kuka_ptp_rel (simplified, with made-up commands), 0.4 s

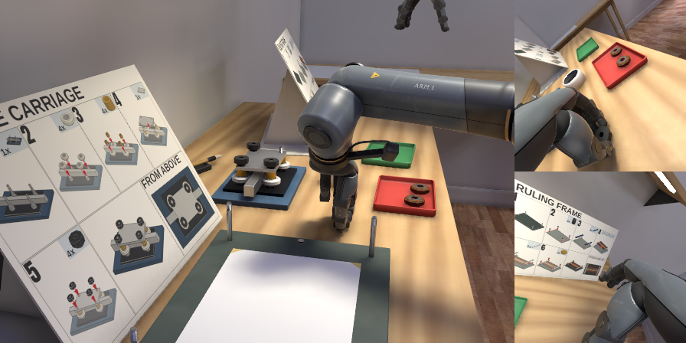R joints 38 52 -32 133 40 -98 61, 529 -144 293, 0 0 -100, 100 0 0, 96, tips 17 -13 122, 29 106 123, 6 107 125, -18 107 121. L joints -24 48 16 107 85 -77 -71, 352 444 19, -1 1 -100, -47 88 1, 20, tips 17 -29 123, 25 -66 124, 6 -65 124, -13 -40 64. Torso joints 701. Camera -95 1139 395, 64 -69 -34, -74 -68 0

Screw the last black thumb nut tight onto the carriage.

R: PTP_REL {A1 -0.11, A2 0.07, A3 0.09, A4 0.09, A5 0.02, A6 0.03, A7 -0.01}
L: PTP_REL {A1 -1.93, A2 0.92, A3 4.26, A4 5.69, A5 0.58, A6 -0.74, A7 7.70}
L: GRIP(5.4)
L: SET_index({index_x -1.0, index_y 1.4, index_z 0.7})
L: SET_middle({middle_x 0.0, middle_y 2.3, middle_z -0.3})
L: SET_ring({ring_x -0.1, ring_y -0.1, ring_z -3.2})
